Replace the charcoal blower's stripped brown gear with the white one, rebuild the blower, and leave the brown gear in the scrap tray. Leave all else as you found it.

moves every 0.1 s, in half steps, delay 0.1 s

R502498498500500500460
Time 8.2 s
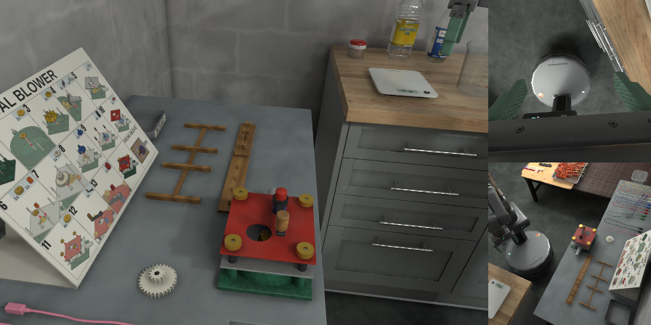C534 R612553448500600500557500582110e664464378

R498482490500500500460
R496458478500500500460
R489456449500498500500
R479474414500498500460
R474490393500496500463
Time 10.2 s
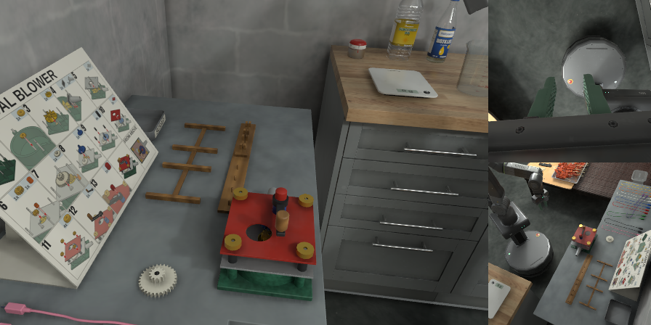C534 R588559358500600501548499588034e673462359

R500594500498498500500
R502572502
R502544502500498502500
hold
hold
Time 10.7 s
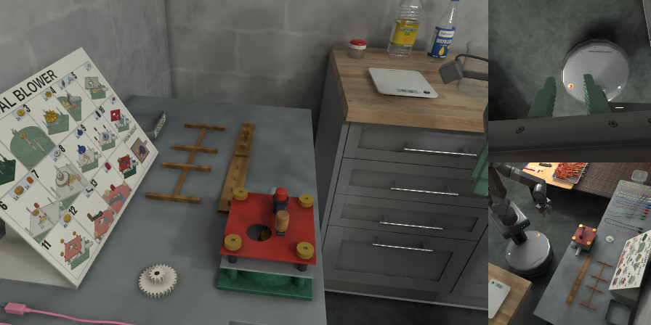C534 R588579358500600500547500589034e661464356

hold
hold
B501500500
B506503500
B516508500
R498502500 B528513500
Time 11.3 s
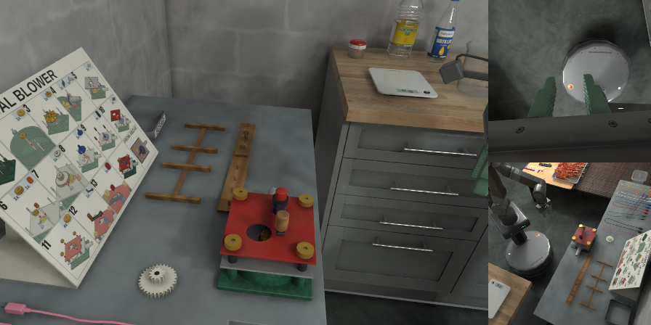C534 R587578358500600500547500589034e661464357

B538517500
B546521500
B552524499
B556526499
B559527500
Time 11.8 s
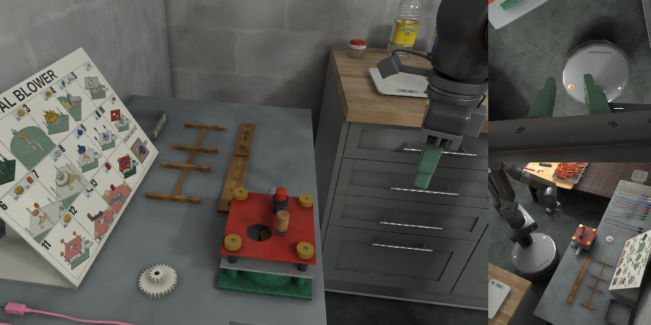C534 R564578362500600500547500588034e638464361

B559527500
B557527500
B553525500
B548522500
B540518499
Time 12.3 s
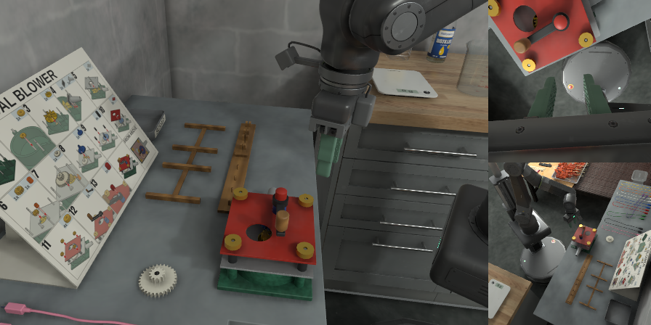C534 R530579368500600500547500588034e604464367

B531514499
B520509500
B509504500
hold
hold
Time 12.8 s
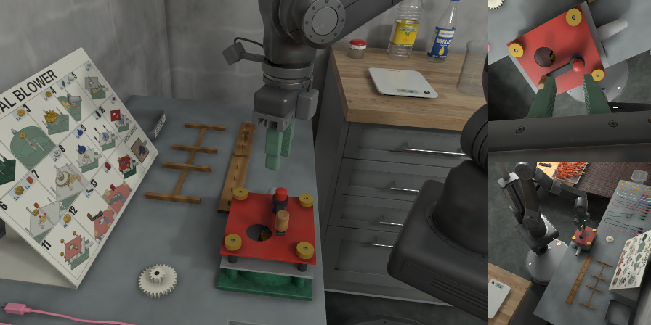C534 R514579371500600500547500588034e589463370

hold
hold
hold
hold
R507518507500496500500
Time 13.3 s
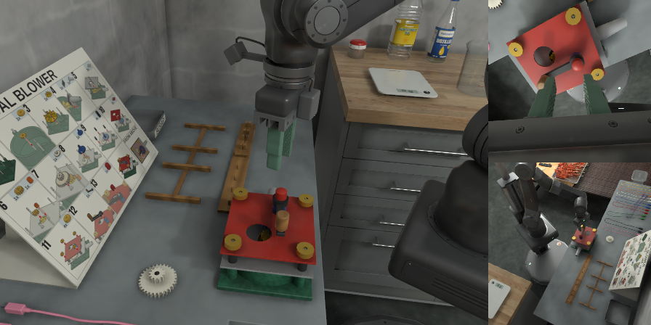C534 R515578371500600500547500588034e588464370

R514540512500494500500
R514552514500492500500
R510552511500490500500
R507552507500490500500
R505550503500492500500
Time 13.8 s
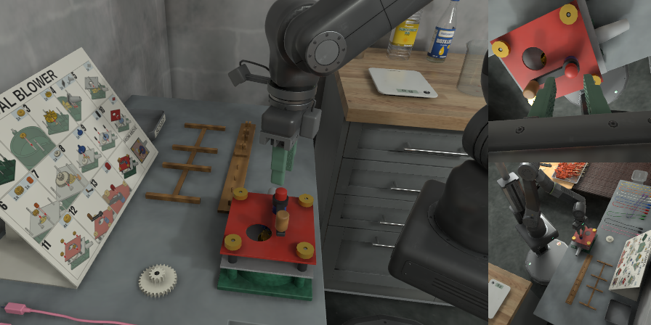C534 R517588373500600500541500591034e583465369

R502540502
R502528500
R502516500
hold
hold
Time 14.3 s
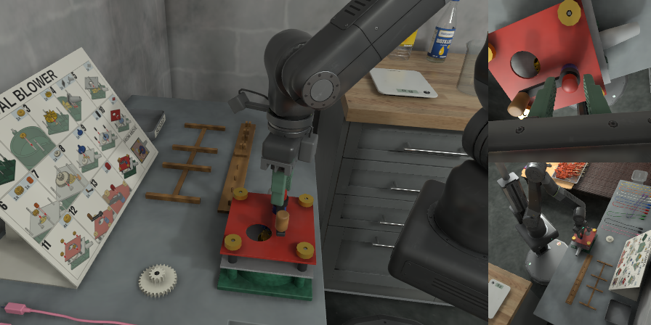C534 R518598374500600500538500592034e575467368

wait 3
R502498502
hold
R502498502
hold
hold
R500500502500500500466
hold
hold
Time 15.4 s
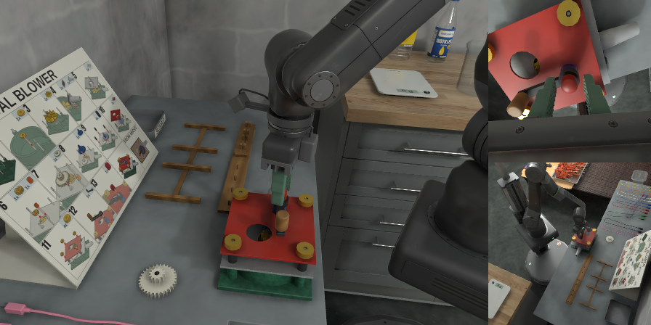C534 R518598374500600500538500592034e575467368

R502498500
hold
hold
R502494502
R502486502
R502472502
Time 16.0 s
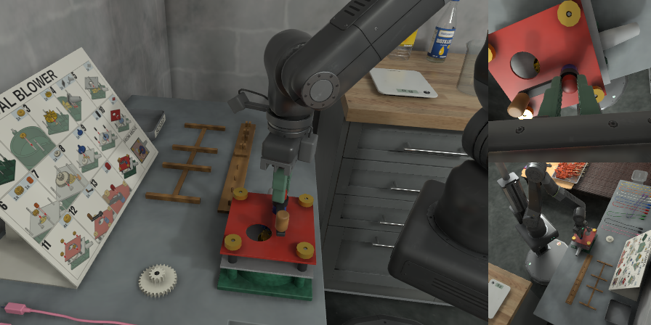C534 R517598374500600500538500592018e575467368

R499466504500502500500
R483470521500506500500
R457480548500512500500
R436488568500518500500
R428496577500520500500
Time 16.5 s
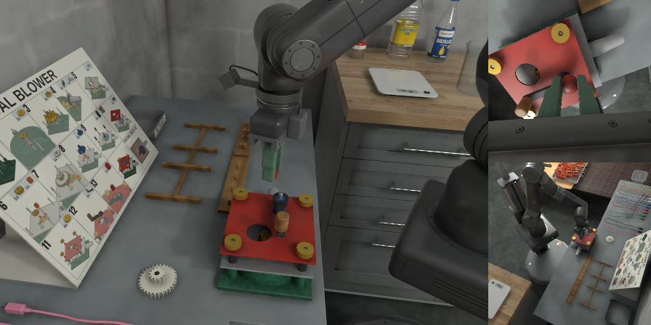C534 R511591381500600500544500590018e577466370

R426498579500522500500
R424500580500526502500
R425500582502526502500
R427500581502526500500
R431514574500528500500
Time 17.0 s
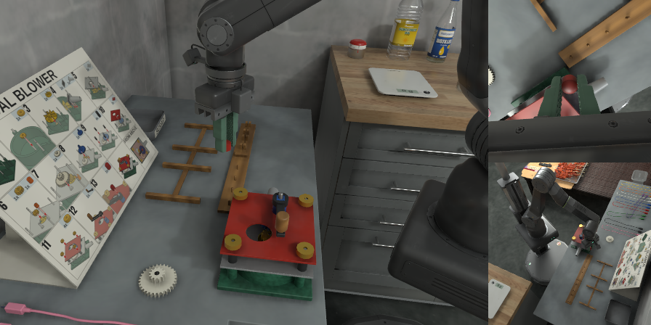C534 R491591403500600500563500578018e561473378

R438538567500528502500
R454566550500524502500
R478590526502522502500
R495602507502522502500
R502600500500518502500
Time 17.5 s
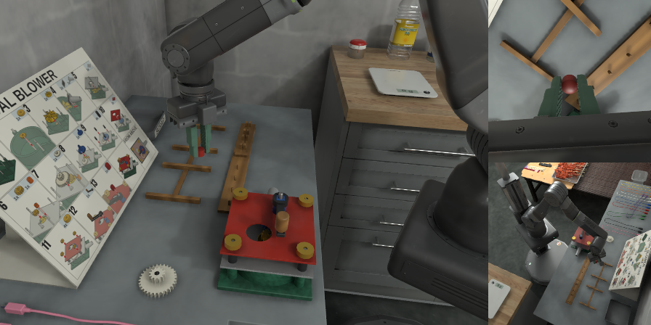C534 R478607416500600500580500560018e543485387

R502584500500514502500
R502562500500508500500
R504540497500504500500
R504526499
R502516500
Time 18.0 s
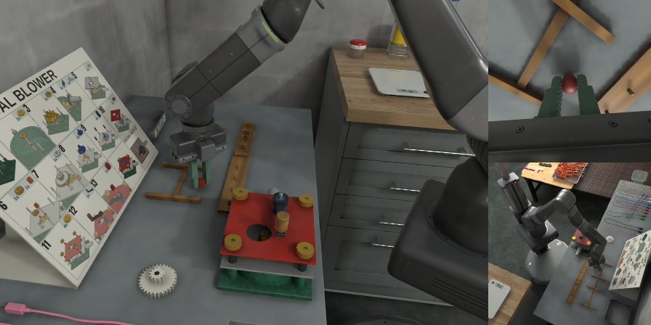C534 R478625416500600500585500553018e532495389

R502506500
hold
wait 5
R504498499500500500516
hold
hold
